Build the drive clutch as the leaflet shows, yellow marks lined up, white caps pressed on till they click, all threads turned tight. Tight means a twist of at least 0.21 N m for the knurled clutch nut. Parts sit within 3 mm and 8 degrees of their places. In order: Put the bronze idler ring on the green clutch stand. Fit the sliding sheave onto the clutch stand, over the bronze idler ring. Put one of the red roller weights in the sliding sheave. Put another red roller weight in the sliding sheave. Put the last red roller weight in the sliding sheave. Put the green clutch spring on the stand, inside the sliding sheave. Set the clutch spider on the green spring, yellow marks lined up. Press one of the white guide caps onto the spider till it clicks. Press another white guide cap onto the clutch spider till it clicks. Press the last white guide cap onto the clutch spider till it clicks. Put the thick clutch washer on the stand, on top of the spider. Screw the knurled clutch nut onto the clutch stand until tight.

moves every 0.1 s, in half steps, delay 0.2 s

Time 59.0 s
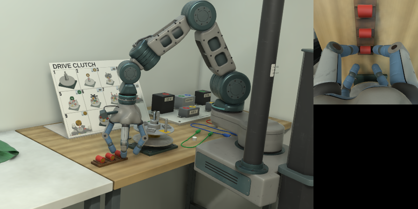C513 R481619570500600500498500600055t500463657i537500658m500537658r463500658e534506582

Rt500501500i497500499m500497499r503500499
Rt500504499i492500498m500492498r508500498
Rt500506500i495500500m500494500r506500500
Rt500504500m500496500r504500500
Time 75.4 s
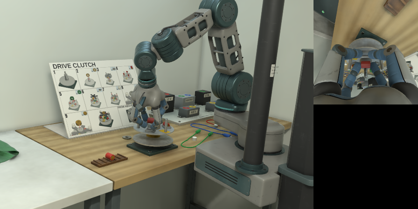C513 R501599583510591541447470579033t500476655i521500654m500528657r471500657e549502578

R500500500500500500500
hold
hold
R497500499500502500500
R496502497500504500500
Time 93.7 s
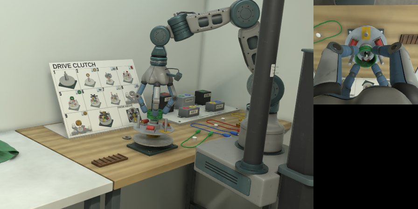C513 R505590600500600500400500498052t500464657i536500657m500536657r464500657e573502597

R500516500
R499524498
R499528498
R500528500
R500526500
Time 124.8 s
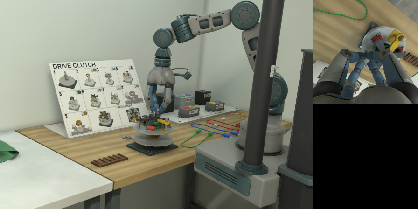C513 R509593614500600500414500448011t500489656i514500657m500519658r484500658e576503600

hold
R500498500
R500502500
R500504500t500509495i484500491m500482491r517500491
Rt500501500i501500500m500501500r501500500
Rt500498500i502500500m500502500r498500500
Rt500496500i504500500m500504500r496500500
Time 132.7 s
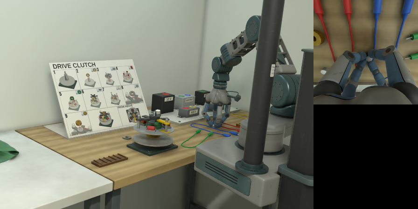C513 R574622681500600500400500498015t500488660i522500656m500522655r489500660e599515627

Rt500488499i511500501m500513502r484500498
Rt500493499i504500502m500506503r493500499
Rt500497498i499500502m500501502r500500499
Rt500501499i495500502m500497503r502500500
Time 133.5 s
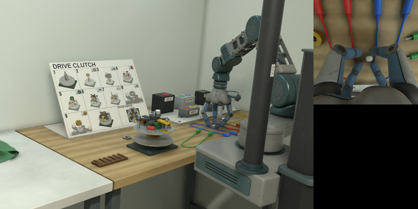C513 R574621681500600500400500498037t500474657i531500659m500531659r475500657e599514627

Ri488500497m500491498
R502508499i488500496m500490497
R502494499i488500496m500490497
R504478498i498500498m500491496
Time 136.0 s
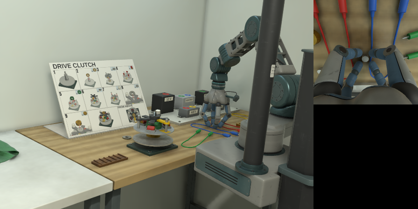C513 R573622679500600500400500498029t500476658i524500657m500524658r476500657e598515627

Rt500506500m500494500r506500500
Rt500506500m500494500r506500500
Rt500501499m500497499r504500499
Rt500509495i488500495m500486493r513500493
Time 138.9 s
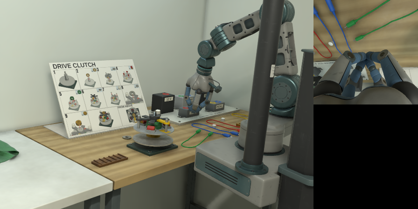C513 R546599652489596525402486512001t500490659i512500658m500510659r489500659e601499597

R531500532488498494500t500492499i505500499m500506498r494500498
R549502556486496489500t500487499i509500499m500511498r489500498
R565506571485496487500t500489499m500510499
R576512581489494490500t500494500r493500500
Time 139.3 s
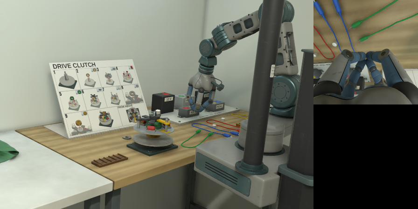C513 R550599656491598520401489511007t500486658i514500658m500513658r487500658e601500599

R581518583490494494500
R573526574483494492500
R555532560477496493500t500501500
R529536537482498495500
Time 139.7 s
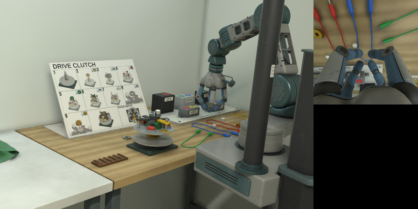C513 R566602673497599510400497508025t500478658i521500657m500521657r478500657e601503610

R511534515r501500500
R503520501
hold
hold
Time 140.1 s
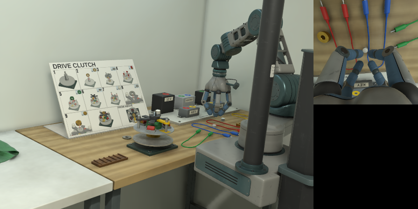C513 R572609679500600499400500507024t500479658i521500657m500521657r478500657e599509622

R502502499
R500520500
R500538500
R500544500
R501538502e499518512
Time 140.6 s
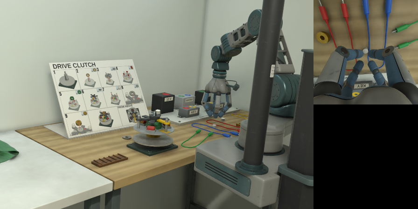C513 R572611679500600500400500507024t500479658i521500657m500521657r479500657e599509623

R500532500
R500524500
R504514503
R508504507
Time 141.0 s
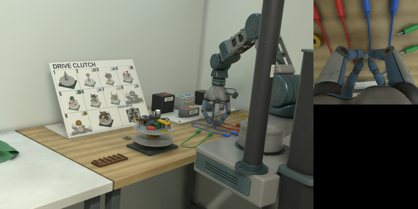C513 R572619679500600500400500507024t500479658i521500657m500521657r479500657e598513626

R513498509
R513500509
R511502508
R508504507
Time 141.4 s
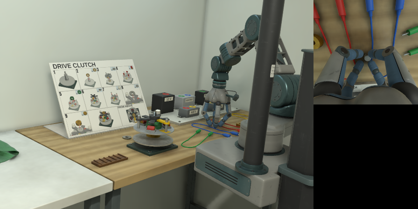C513 R574621681500600500400500507024t500479658i521500657m500521657r479500657e598514627

R506506504
R504508503
Rm500499500
hold
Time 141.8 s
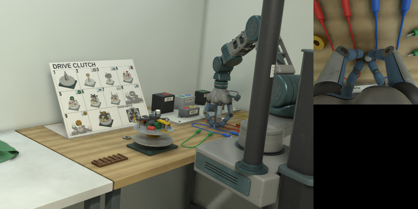C513 R576622682500600500400500507024t500479658i521500657m500522658r479500657e599514628

Rt500505500i495500500m500495500r505500500
Rm500495500
Rt500505500m500495500r505500500
Rt500506500i495500500m500495500r505500500
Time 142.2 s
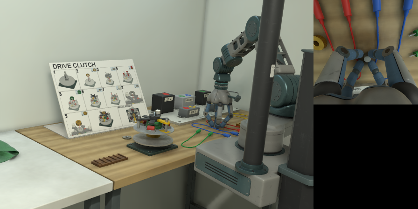C513 R576622682500600500400500507022t500479658i521500657m500520658r480500657e599515628

Rt500504498i494500497m500494497r506500497
Rt500511493i483500490m500482490r517500490
Rt500517488i473500482m500472481r527500482
Rt500519489i472500482m500471481r528500482
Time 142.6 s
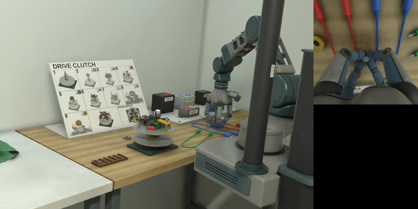C513 R576622682500600500400500507014t500484658i517500658m500517658r484500658e599515628

Rt500518490
Rt500517490
hold
hold
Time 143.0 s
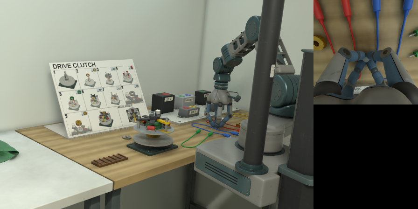C513 R576622682500600500400500507012t500485656i516500657m500516657r485500657e599515628

R500480500
R496458495
R482448480503502501500
R461448459505504502500
R439448436514506502500
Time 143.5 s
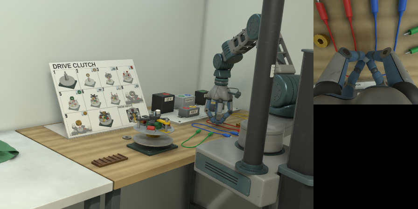C513 R574615680500600501400500507012t500485656i516500657m500516657r485500657e599511624

R425448421522508505500
R419452412526510512500
R418456411526512517500
R418460411521512517500
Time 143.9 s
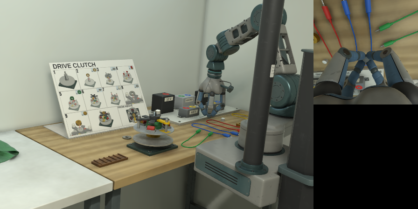C513 R560605665496599515401494513012t500485656i516500657m500516657r485500657e600502607

R415462410512512516500
R414462412502514514500
R414464412495514513500
R414466412490512511500
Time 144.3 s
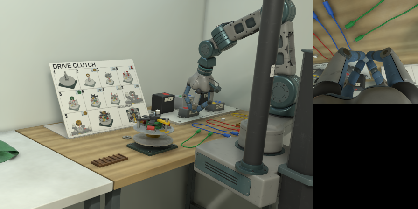C513 R544597649487595527404482519012t500485656i516500657m500516657r485500657e602498597

R412468413487512510500
R412470413486512507500e464506499
R411470411481512502500
R411472411477512493500
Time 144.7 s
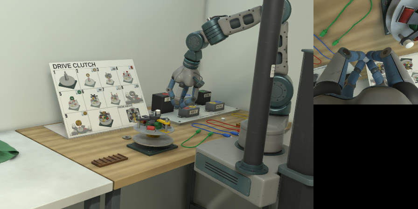C513 R526590631482596522408476530012t500485656i516500657m500516657r485500657e600498595

R408476413475512485500t500516491m500472481
R405484412477512480500
R412488413480510481500
R422500424487508486500
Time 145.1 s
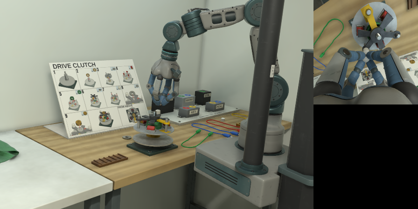C513 R507585612490599508410488541012t500485656i516500657m500516657r485500657e585500596

R438514439493506490500
R462528463
R483534484
R498522496
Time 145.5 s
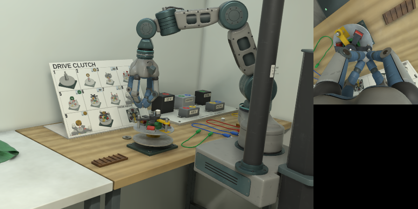C513 R492586597501600500412500547012t500485656i516500657m500516657r485500657e564504596

hold
hold
R501500502
hold
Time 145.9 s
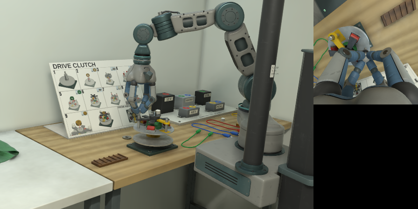C513 R491589596500600500412500547012t500485656i516500657m500516657r485500657e560505596

hold
hold
R503504501
R503512501
R500518500
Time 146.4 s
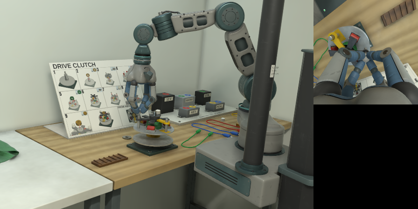C513 R491590596500600500412500547012t500485656i516500657m500516657r485500657e560505596

R500520500
R500518500
R500512500
hold
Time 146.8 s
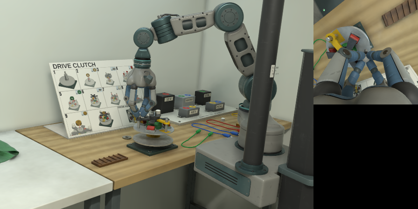C513 R491593596500600500412500547012t500485656i516500657m500515657r485500657e560506596

hold
R500512500
R500520500
R502526499
R503532501t500518490m500473482
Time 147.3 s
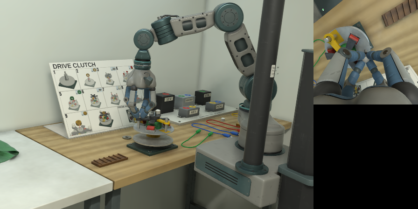C513 R491594596500600500412499547011t500485656i516500656m500515657r485500657e560506596

R503530501
hold
R501518502
R501508502
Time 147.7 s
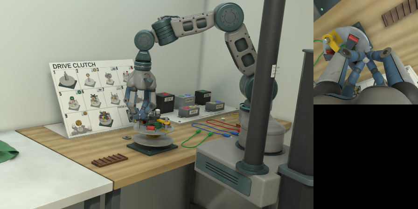C513 R491595596499600500412499547011t500485656i516500656m500515656r485500656e559506596

R501496502e502508499
R503488501
R503488501
hold
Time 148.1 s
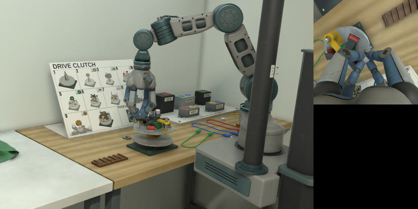C513 R491594596500600500412500547011t500485656i516500656m500515656r485500657e560507596

hold
R498498501
R496502502t500514492i479500488m500479488r521500487
Rt500505498i493500497m500493497r507500497
R498500501t500499500i501500500m500501500r499500500
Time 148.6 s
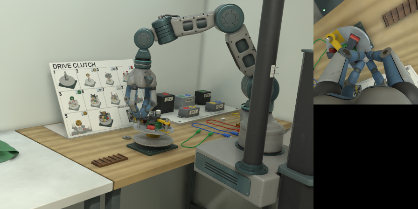C513 R492593596500600500412500547012t500485656i516500656m500515656r485500657e560507596

Rt500497500i503500500m500503500r497500500
Rt500496499i504500499m500504499r496500499
hold
Rt500498500m500502500r498500500
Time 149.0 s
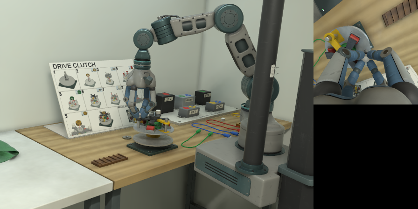C513 R491594596500600500412500547016t500482657i518500657m500518657r483500657e560507596

Rt500498501i501500501m500502501r498500501
Ri501500501r498500501
Ri501500501r498500501
Rt500499500i501500500m500501500
Ri501500500m500501500
Rr499500500
hold
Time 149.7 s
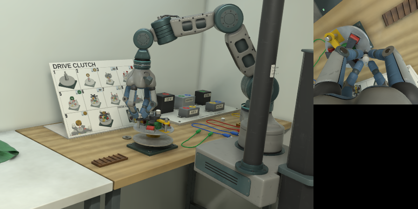C513 R491594596500600500412500547025t500478657i522500657m500522657r478500658e560507596

R500490500t500497501i503500501m500503501r497500500
R500470500
R510454511500502500500i502500500m500502500
R525446530501506502500
R545454554503510505500
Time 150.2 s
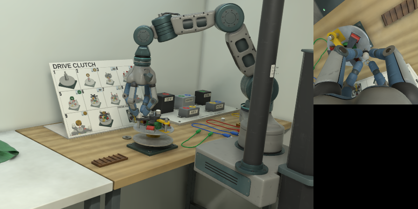C513 R492588597500600500412500547030t500475658i524500658m500524658r476500658e562505596

R565468576507512510500
R578484589511516515500
R583494596516520519500
R584502597518522518500
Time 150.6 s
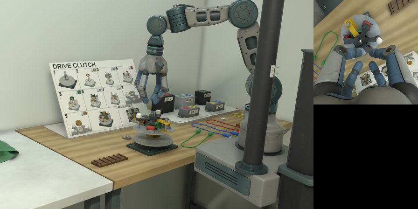C513 R502581609494600504416493553030t500475658i524500657m500524657r475500658e573502598

R584508597518524516500
R581512597517524512500
R580514595513526509500
R580516595509528505500
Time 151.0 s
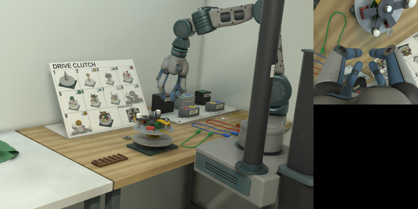C513 R519582630484597517427476564030t500475658i524500657m500524657r475500658e593498596

R581518597507528501500
R579520597504528500500
R579520596502528499500
R579522596502528499500
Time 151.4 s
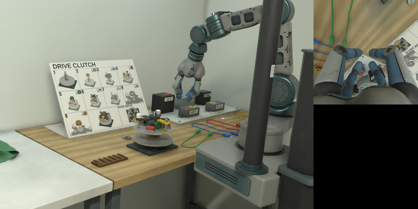C513 R536586650485595526442470576030t500475658i524500657m500524657r475500658e602498595

R579524596500528500500
R577524596495526498500e495520546
R579526597489526496500e493528561
R579530597482524495500
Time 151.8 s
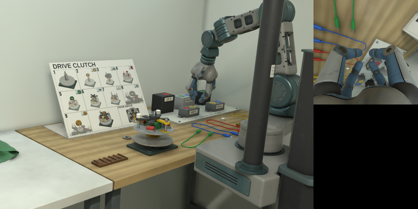C513 R553590670491595528458471586030t500475658i524500657m500524657r475500658e602499600

R578530598476524496500
R576532599474522497500
R578534598476520496500
R574538591479516497500
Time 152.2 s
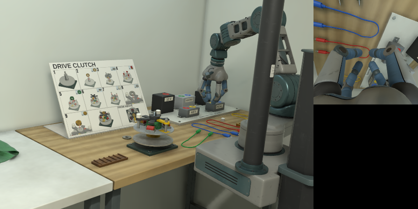C513 R570597690498599514474486595030t500475658i524500657m500524657r475500658e600506617

R565540582486514498500
R550540563493510499500
R531536536
R511528515502502499500
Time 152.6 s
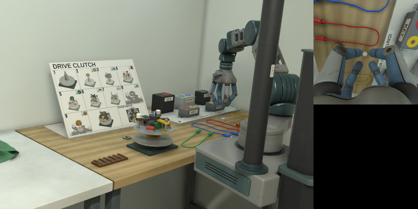C513 R586606709500600499485501599030t500475658i524500657m500524657r475500658e600522642

R502512504
hold
hold
hold
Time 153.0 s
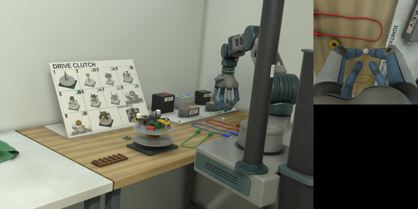C513 R587610711500600500486500599030t500475658i524500657m500524657r475500658e600524644

R501520502
R501540502e503520507
R501550502
R500546500
